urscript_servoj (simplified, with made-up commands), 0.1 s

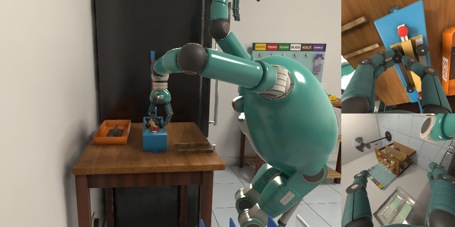R joints 160 -4 41 79 2 115 26, 119 -243 624, -49 -50 -71, 70 26 -66, 126, tips 0 -75 146, 12 74 147, -12 74 147. L joints 121 62 -88 103 -77 82 57, 501 136 100, 0 1 -100, 99 -16 0, 14, tips 0 16 145, 12 -16 146, -12 -15 146. Torso joints 393. Base. Camera 307 1211 381, 13 -97 -21, -99 -14 1
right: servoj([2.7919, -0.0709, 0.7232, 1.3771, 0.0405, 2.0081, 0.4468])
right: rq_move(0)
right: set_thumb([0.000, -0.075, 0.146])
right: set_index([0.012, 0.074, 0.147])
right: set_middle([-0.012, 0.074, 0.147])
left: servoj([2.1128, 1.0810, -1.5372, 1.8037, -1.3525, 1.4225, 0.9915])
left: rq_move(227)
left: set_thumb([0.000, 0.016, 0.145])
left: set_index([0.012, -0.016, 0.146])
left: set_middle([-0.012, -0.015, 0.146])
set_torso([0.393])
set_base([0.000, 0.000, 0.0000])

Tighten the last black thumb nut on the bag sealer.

right: servoj([2.7897, -0.0726, 0.7231, 1.3791, 0.0404, 2.0075, 0.4471])
left: servoj([2.0824, 1.0819, -1.4970, 1.8114, -1.3737, 1.4435, 0.4702])
left: rq_move(255)
left: set_thumb([0.000, 0.003, 0.140])
left: set_index([0.012, -0.004, 0.142])
left: set_middle([-0.012, -0.004, 0.142])
set_base([0.000, 0.000, 0.0001])
